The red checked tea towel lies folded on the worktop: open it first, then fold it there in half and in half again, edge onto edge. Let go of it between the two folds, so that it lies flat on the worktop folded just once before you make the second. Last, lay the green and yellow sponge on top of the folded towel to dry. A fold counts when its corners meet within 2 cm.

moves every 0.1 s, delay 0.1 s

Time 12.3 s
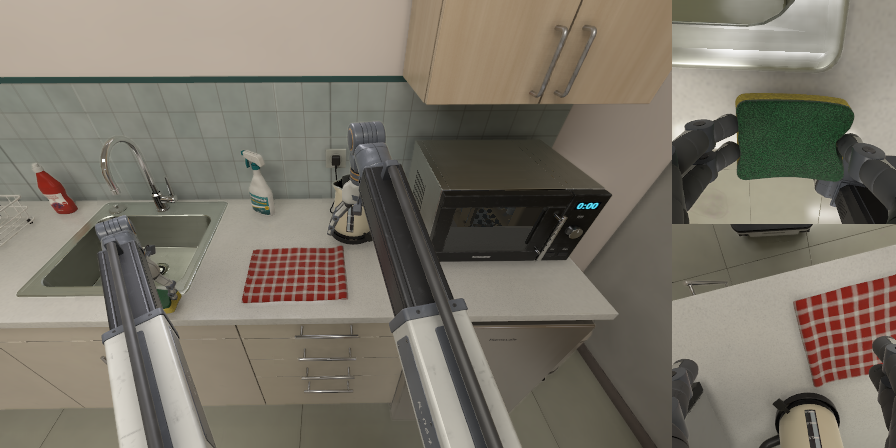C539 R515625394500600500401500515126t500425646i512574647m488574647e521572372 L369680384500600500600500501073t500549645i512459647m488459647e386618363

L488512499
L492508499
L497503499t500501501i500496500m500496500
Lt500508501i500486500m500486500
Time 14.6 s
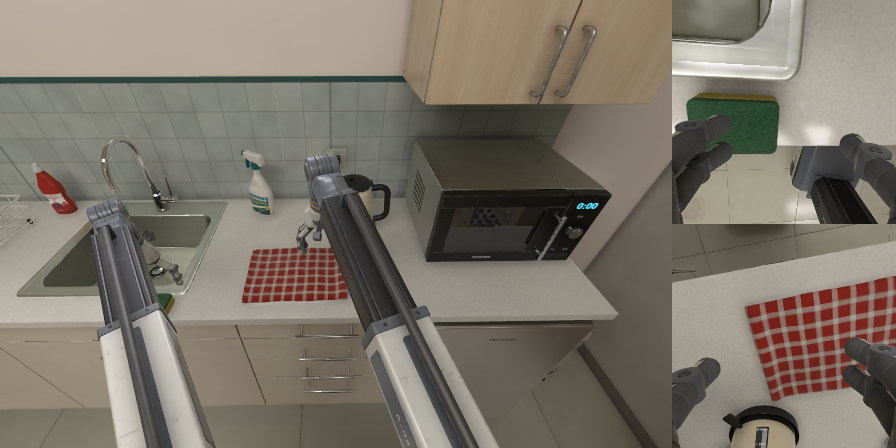C539 R490641394499600508400498508091t500443646i512551647m488551647e502585367 L379669389515599500599485503078t500551645i512455647m488455647e384610368

R455529498505496501500t500507500i500489500m500489500 L543499513500498486500t500492500i500505500m500505500
R455528498505496501500t500508500i500495500m500495500 L536499511500499488500t500491500i500504500m500504500
R455528498504497501500t500509500i500495500m500495500 L527499508500499491500t500491500
R455529498504497501500t500509500 L520499506500499493500t500501500i500504500m500504500
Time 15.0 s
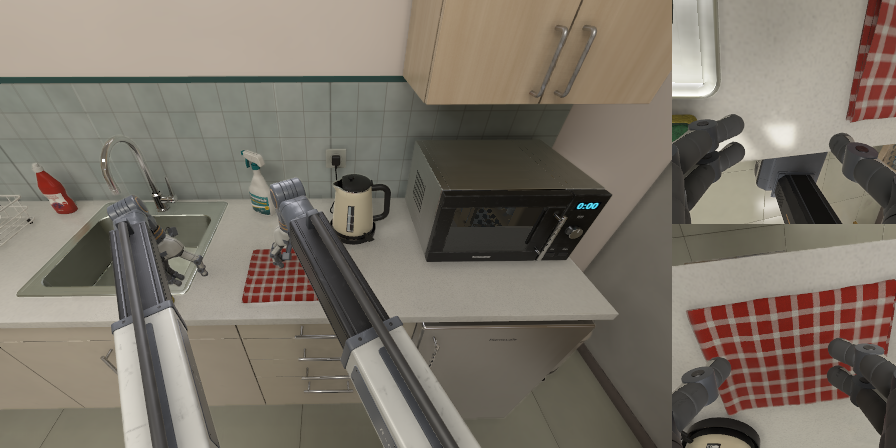C539 R470654394498599514400497503072t500452646i512541647m488541647e486597364 L396670395533594500594467505062t500542645i512463647m488463647e389612373

R455529498504496501500t500499500 L511498503t500497499i500506499m500506499
R456528498505496502500t500509499i500490499m500490499 L504498500t500499500i500501500m500501500
R461525498504497502500t500502500i500498500m500498500 Lt500494500i500502500m500502500
R468520498503497501500t500513498i500492499m500492499 Lt500497500i500497500m500497500
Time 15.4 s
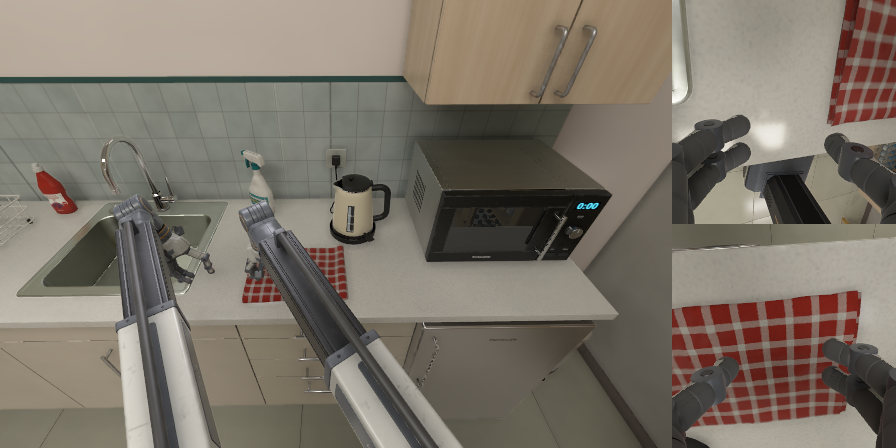C539 R451667394495598519400496497058t500459646i512534646m488534646e471608362 L400670396537593500593463506055t500539645i512467646m488467646e391613375

R476514499503498501500t500501500i500504500m500504500 Li500498500m500498500
R484510498t500499500
R492505499501499500500
hold
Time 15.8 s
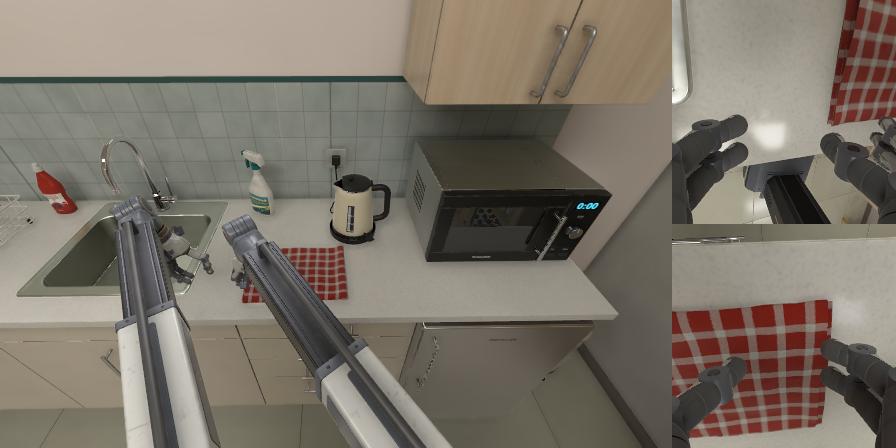C539 R442673393494597522400495495057t500462645i512536646m488536646e462615360 L400670396537593500593463506054t500536645i512465646m488465646e391613375

hold
hold
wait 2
R502497498
R502496498
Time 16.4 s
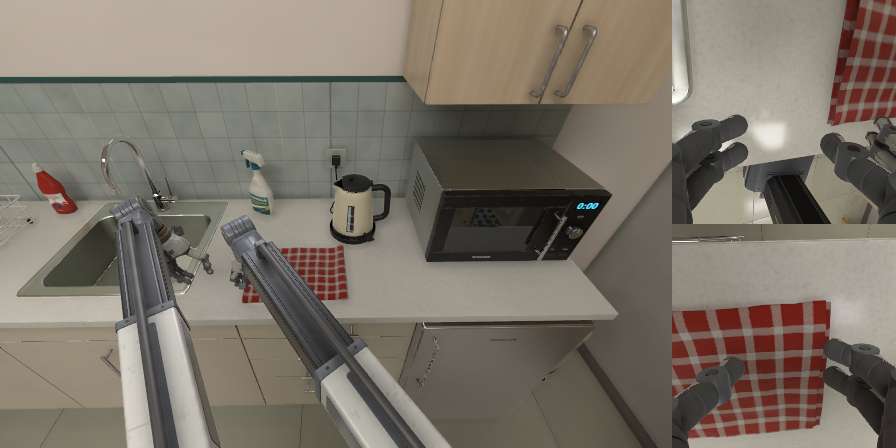C539 R442673394494597522400496494059t500461645i512537646m488537646e461615360 L400670396537593500593463506054t500536645i512465646m488465646e391613375

hold
hold
hold
R501505498
R500512498
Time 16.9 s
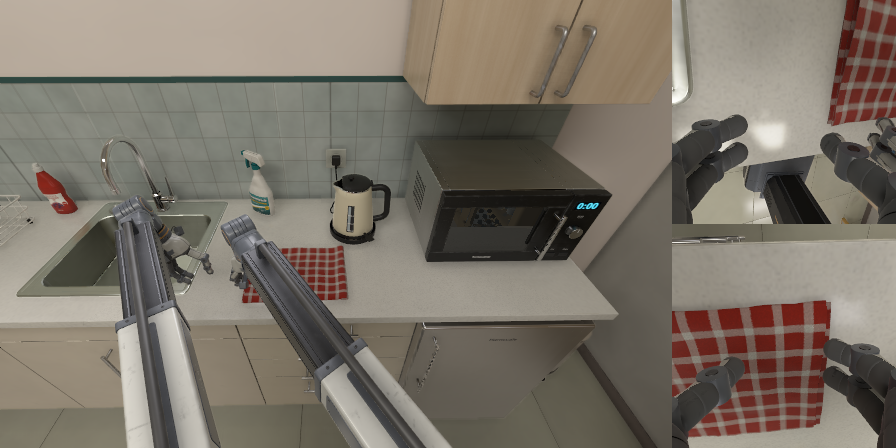C539 R442673393494597522400496494059t500461645i512537646m488537646e461615360 L400670396537593500593463506054t500536645i512465646m488465646e391613375

R499519498
R499522498
R500520498
R500517498
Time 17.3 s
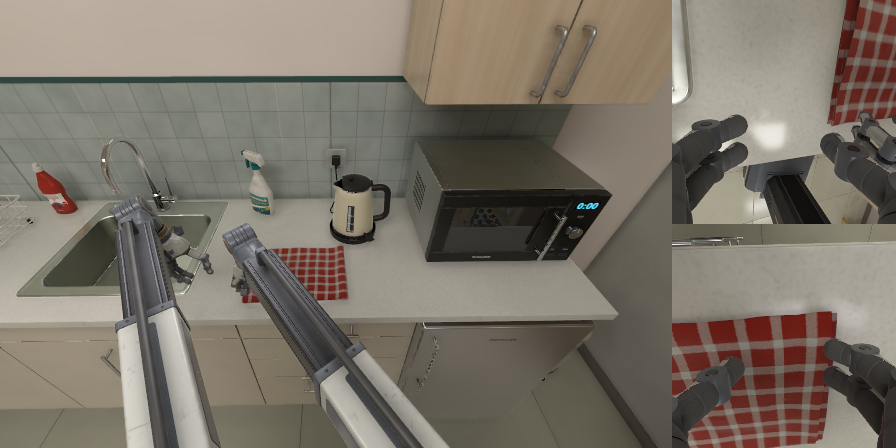C539 R441680393494597522400496494059t500461645i512537646m488537646e460621360 L400670396537593500593463506054t500536645i512465646m488465646e391613375

R500512498
R500509499
R500504499
hold
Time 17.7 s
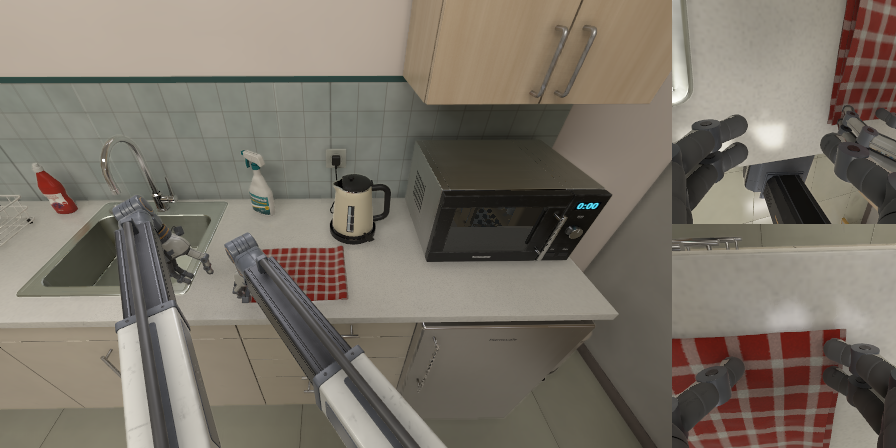C539 R441687393494597522400496494059t500461645i512537646m488537646e460626359 L400670396537593500593463506054t500536645i512465646m488465646e391613375

hold
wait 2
R501499499
R501500499
hold
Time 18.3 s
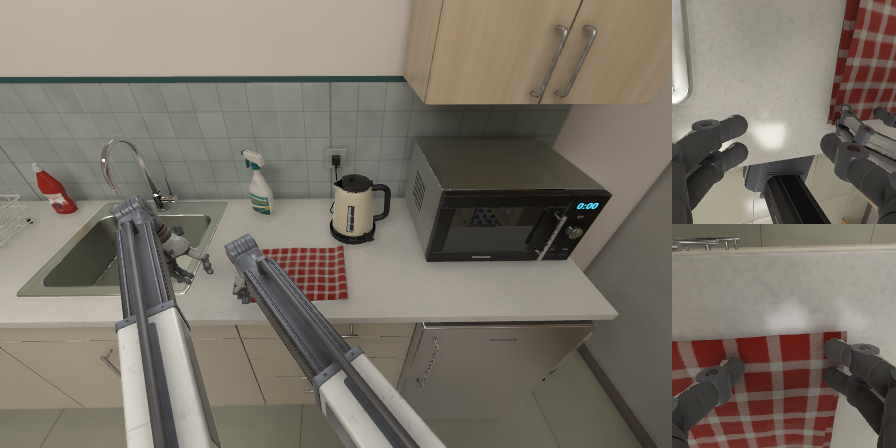C539 R441687393494597522400496494059t500461645i512537646m488537646e460627359 L400670396537593500593463506054t500536645i512465646m488465646e391613375

R501500500
hold
hold
R501500499i500501500
